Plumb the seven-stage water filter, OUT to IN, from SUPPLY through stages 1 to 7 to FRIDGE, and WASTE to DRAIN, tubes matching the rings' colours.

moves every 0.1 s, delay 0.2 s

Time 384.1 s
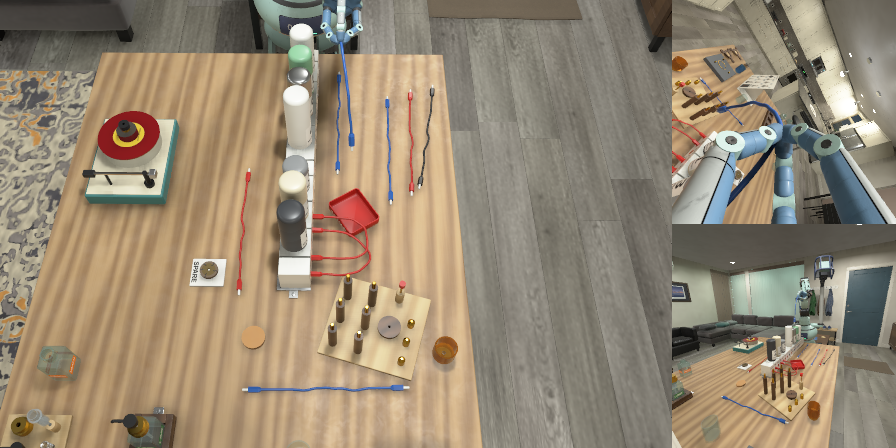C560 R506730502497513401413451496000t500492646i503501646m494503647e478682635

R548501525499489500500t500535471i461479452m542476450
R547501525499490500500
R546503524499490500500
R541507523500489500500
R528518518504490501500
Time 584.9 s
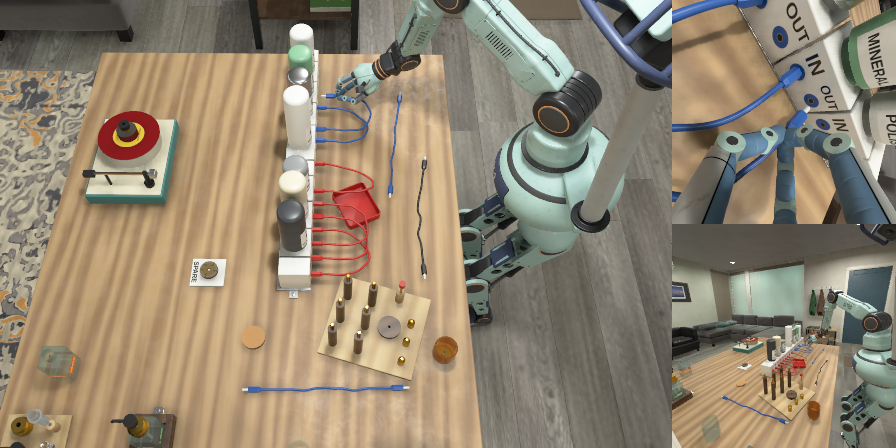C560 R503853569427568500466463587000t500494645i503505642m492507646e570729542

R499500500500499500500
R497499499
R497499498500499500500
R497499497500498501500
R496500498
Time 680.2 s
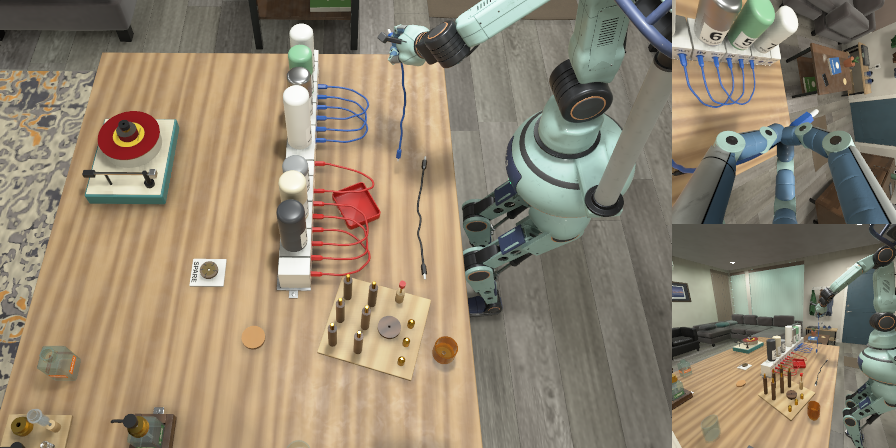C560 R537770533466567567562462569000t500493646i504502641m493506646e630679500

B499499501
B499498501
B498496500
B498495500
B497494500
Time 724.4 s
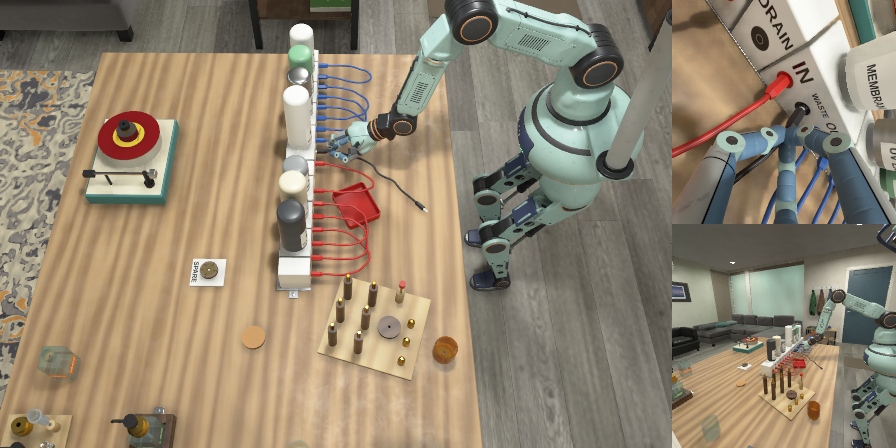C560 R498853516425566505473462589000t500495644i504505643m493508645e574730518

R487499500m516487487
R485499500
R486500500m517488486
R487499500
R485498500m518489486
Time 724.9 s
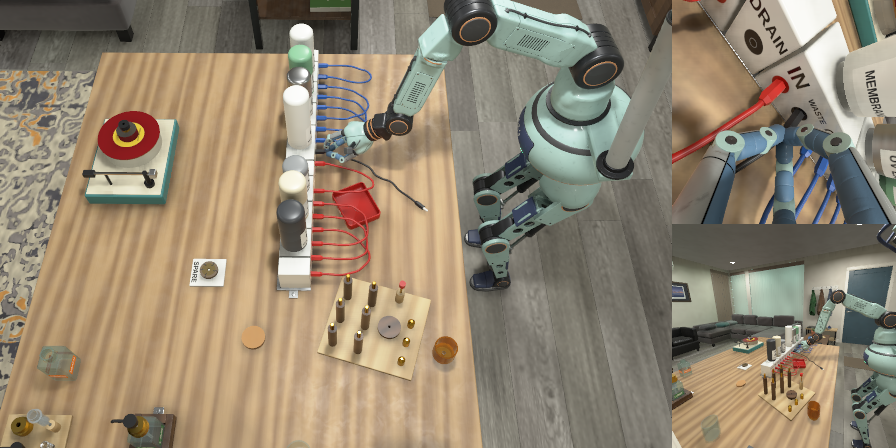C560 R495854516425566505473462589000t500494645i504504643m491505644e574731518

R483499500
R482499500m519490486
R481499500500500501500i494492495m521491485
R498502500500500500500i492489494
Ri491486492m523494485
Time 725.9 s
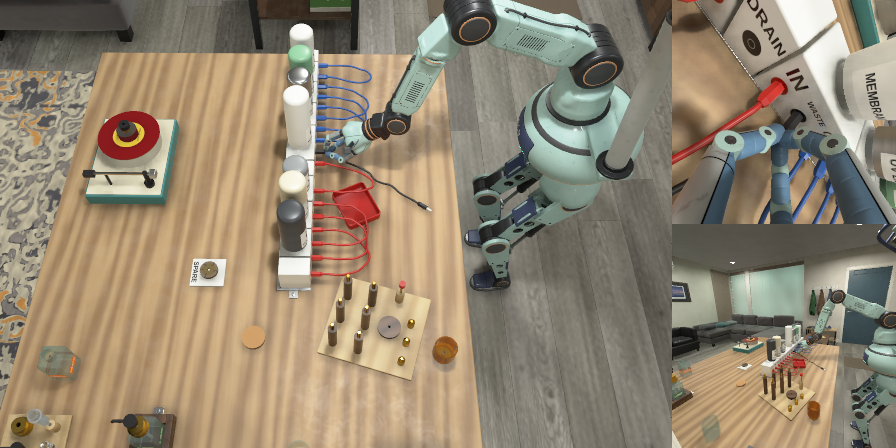C560 R494853516426567505472463588000t500492645i499503641m488502643e573731518

R500501500
R501501500
R503501500
hold
Ri498495497
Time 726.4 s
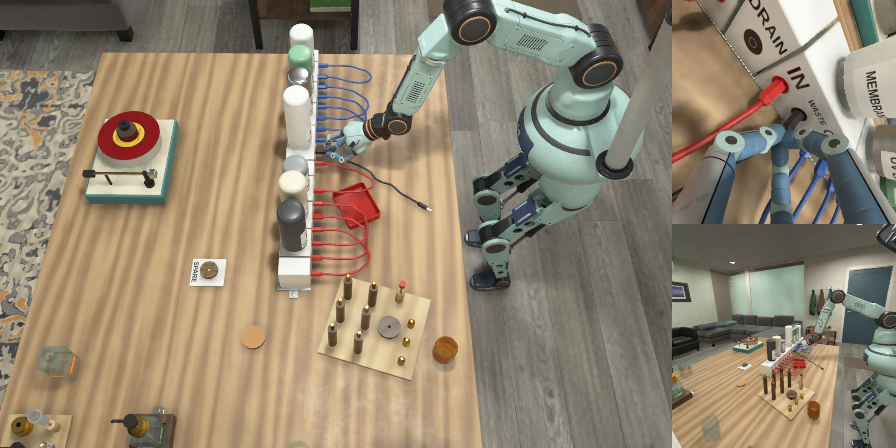C560 R495853516426567505473462589000t500493645i500504641m488502643e574730518

R501501499
hold
Rt500502498i509502504m508499498
R500501500t500475501i524510506m485513505
Rt500467500i528513506m477519505
R499501499t500462499i523511503m475521503
R499499500t500486500m486510501
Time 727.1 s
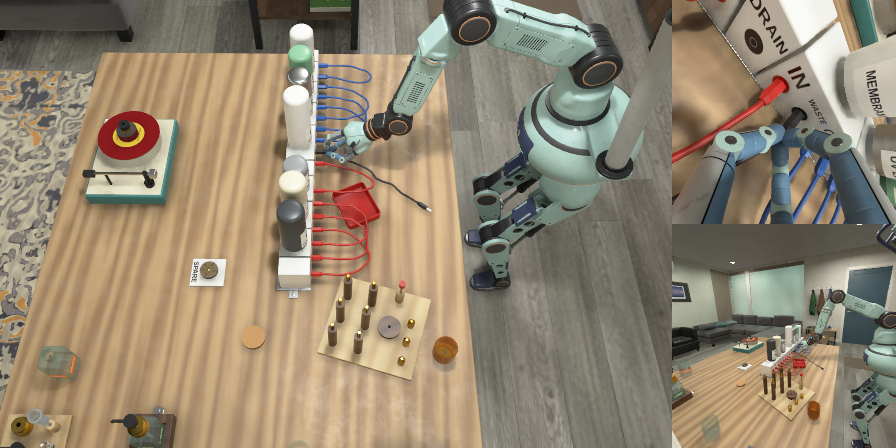C560 R495854516425566505473462589005t500491645i507506643m487503643e574730518

R501498500t500497501m493505500
R502497500t500502502m496502500
R502493500500499500500t500502502m497501500
R503488501500497500500
R506480501500493499500t500501501m499501500
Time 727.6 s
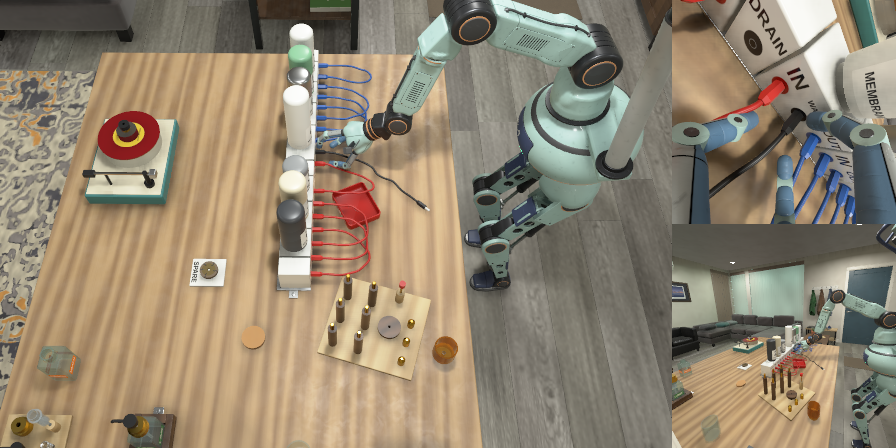C560 R495853516426567505472462589056t500463646i529517646m468519647e574730518

R510474501500488499500t500501500m501500500
R517472498500483499500m503498500
R524474495500478499500t500501499m504497500
R532480491500476499500
R539485488500475498500
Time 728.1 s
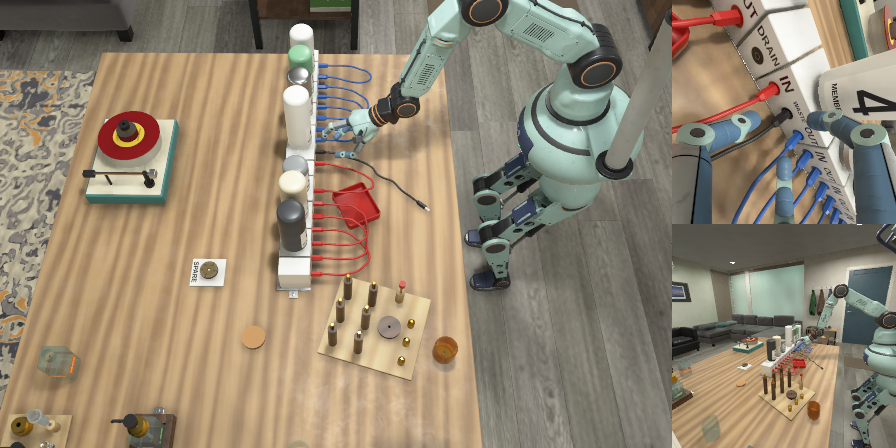C560 R500842515426567492457463582055t500465647i529517646m467519647e580719523

R542489485501475498500
R543490484501475499500
R543491484500475499500
R543492484500475498500
R544492483501474498500
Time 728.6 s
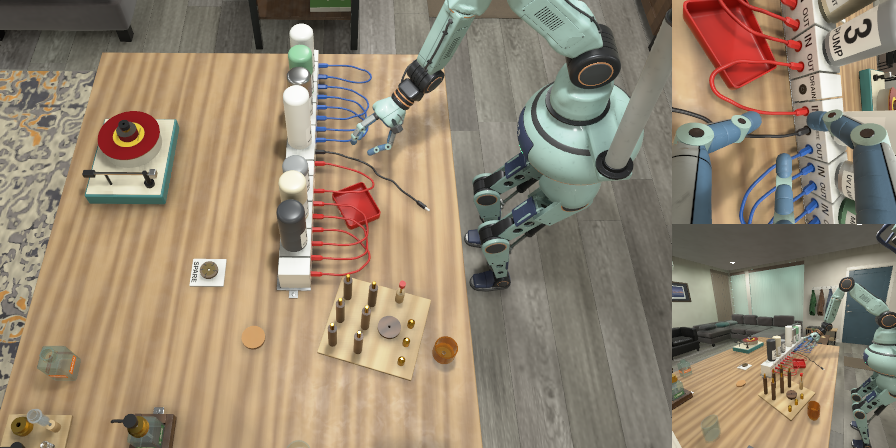C560 R520833508438569462425463555052t500466646i529517646m470517647e589708530

R542491483501475499500
R542491484500475499500
R543491483500474498500
R542491483501474498500
R542491483501474499500
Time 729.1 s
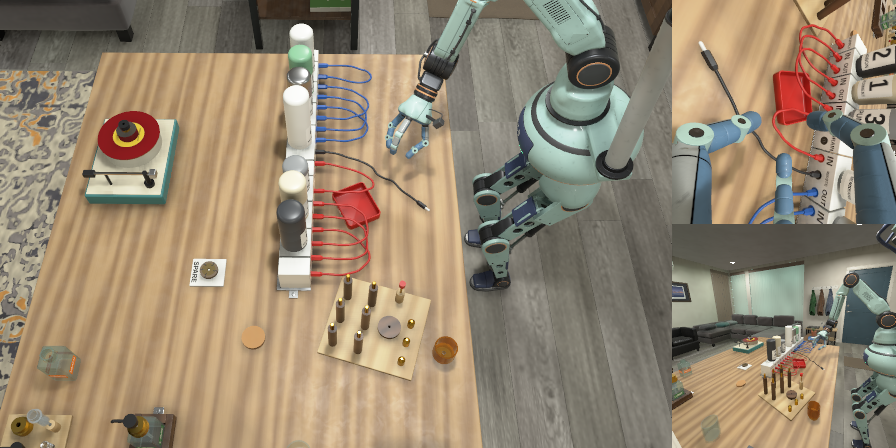C560 R544828499462570440408464515052t500466646i529517646m471517647e595701533

R535495484501475499500
R527499485501475499500
R508507487501475500500
R491515490501475500500
R478523493501475499500
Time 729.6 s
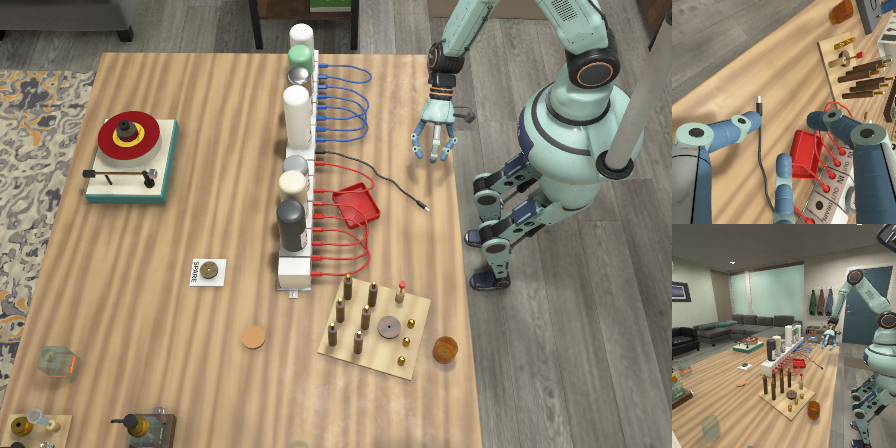C560 R565825490494572431411465472052t500466646i529517646m471517647e600698531

R471528494501475499500
R474530494501475500500
R482529494502476501500
R491526495501479501500
R498523495501482501500
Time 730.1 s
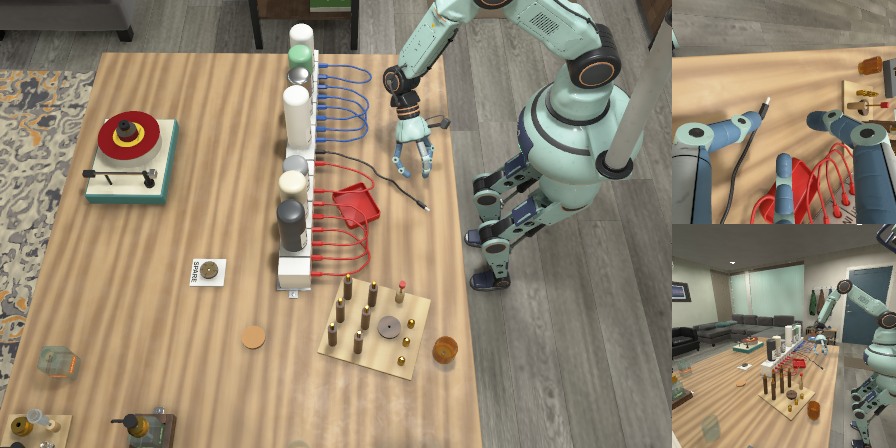C560 R556837486526573437434466433052t500466646i529517646m471517647e582715527

R501515497501487501500
R501509498500492501500
hold
hold
R500500500
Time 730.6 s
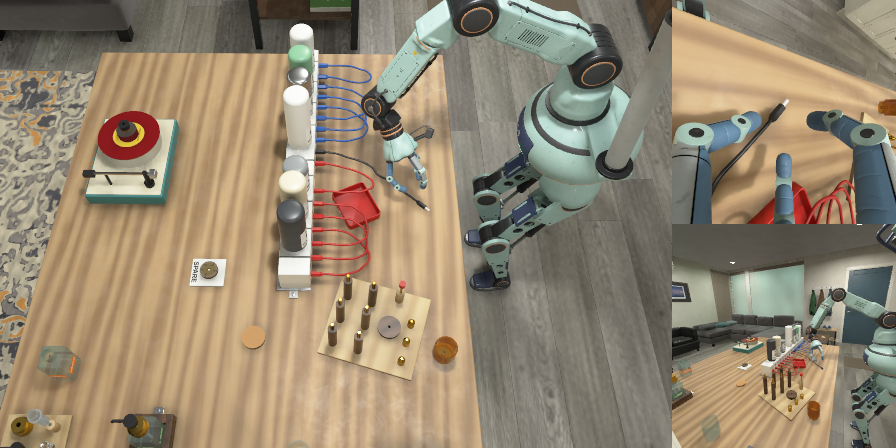C560 R554848484542574448457467416052t500466646i529517646m471517647e575727522

hold
Rt500503500i497498500m503498500
R500504499500498500500t500504500i496498500m504498500
R501509497500497500500t500504500i496498500m504498500
R502515495500495500500t500504500i496498500m504498500
R502518495500494500500t500504500i496498500m504497500
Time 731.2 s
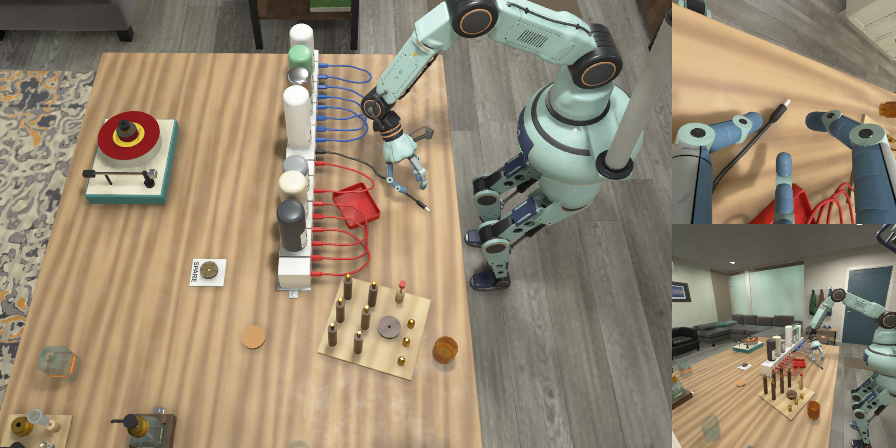C560 R554849484543575449458466416048t500468646i528516646m472516647e574728521

R502519495501494500500t500504500i496498500m504497500
R502518496501495500500t500504500i496498500m504497500
R502514497t500504500i496497500m505498500
R501509498t500504500i496497500m505498500
R500505499t500504500i496497500m505498500
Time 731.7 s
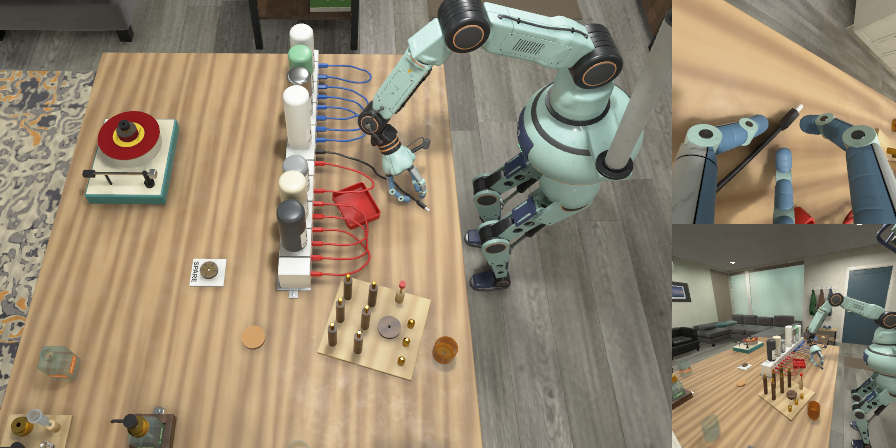C560 R555858482548575454467467412036t500474646i522513646m478512647e571737518

R500505500t500503501i496498500m504497500
R500505499t500502501i496498500m504497500
R500505499t500502501i496498500m504497500
R500505499499500500500t500502501i496498500m504497500
Rt500501502i496498500m504497500
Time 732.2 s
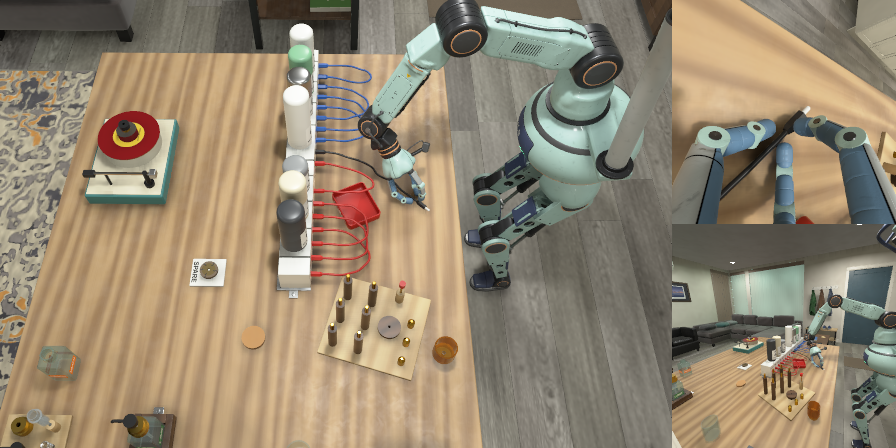C560 R556860481548575454467467411021t500482645i517510646m485509647e570739517

Rt500501502i496497500m503497500
Rt500501502i496497500m503497500
Rt500501502i496497500m503497500
Rt500502502i496498500m504497500
R500499498t500503501i495498500m504496500
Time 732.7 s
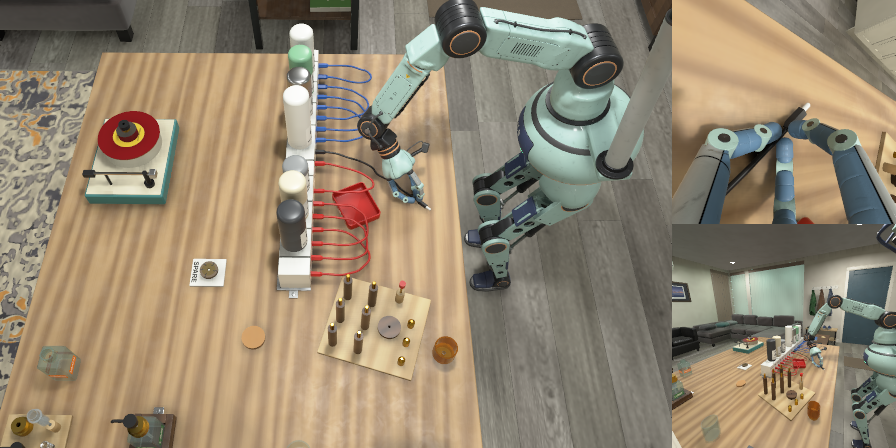C560 R556861482549574454467467412008t500489645i511506647m490506647e570739518

R500495498t500504501i495497500m505496500
R501488499t500506500i495497500m507495499
R501480500t500507499i495497500m508494498
R500473500t500509498i494497499m504496497
R500471500t500516492i484491490m520487487
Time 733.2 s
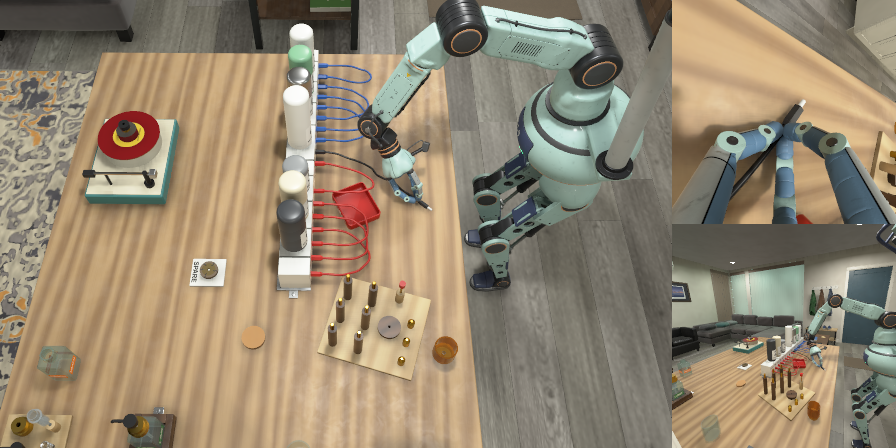C560 R556858481548574454467467412002t500490648i506504647m491506649e571737517

R500474500t500530479i468481470m537477467
R501481500t500539466i459475449m547471445
R500489500t500539466i459475447m546471443
Ri459475448
hold
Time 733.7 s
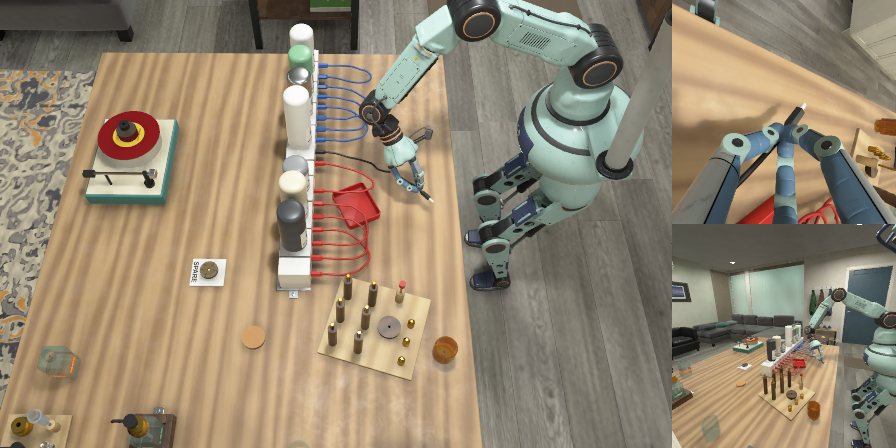C560 R556845481548574454467467412000t500493648i503503647m493506649e576727518

hold
Rt500531476i465478460m541474456
Rt500512490i495496494m511491491
Ri499498496m509493493
Ri498498496
